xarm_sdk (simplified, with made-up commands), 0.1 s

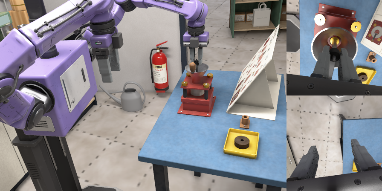R 340 -152 368, 0 0 -100, 0 100 0, 66. L 559 254 219, 0 0 -100, 99 -14 0, 21. Base. Camera 634 -855 710, -24 83 -50, 97 22 -11
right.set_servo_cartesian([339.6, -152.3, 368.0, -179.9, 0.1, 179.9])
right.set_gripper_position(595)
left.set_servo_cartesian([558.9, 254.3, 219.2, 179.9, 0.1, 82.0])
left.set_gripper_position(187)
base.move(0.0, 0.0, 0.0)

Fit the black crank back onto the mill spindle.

right.set_servo_cartesian([339.9, -152.0, 367.9, -179.9, 0.2, 179.9])
left.set_servo_cartesian([558.4, 254.8, 219.0, 179.9, 0.2, 82.0])
left.set_gripper_position(323)
